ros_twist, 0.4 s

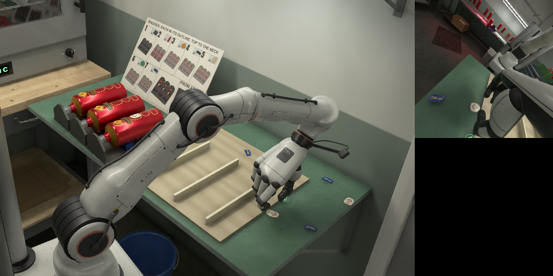R 598 -73 36, -3 10 -99, -99 -10 2, 22, tips 24 36 155, 24 97 157, 9 62 105, -14 57 94, -30 56 85. Base. Camera -243 -779 949, 53 65 -55, 80 -60 7

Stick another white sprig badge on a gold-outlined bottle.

twist: {linear: {x: 0.002, y: 0.000, z: -0.037}, angular: {x: 0.00, y: 0.00, z: 0.10}}
gripper: {position: 0.022}
thumb: {thumb_x: 0.000, thumb_y: 0.000, thumb_z: 0.000}
index: {index_x: 0.000, index_y: 0.000, index_z: 0.000}
middle: {middle_x: 0.000, middle_y: 0.000, middle_z: 0.000}
ring: {ring_x: 0.000, ring_y: 0.000, ring_z: 0.000}
little: {little_x: 0.000, little_y: 0.000, little_z: 0.000}
cmd_vel: {linear: {x: 0.000, y: 0.000}, angular: {z: 0.000}}
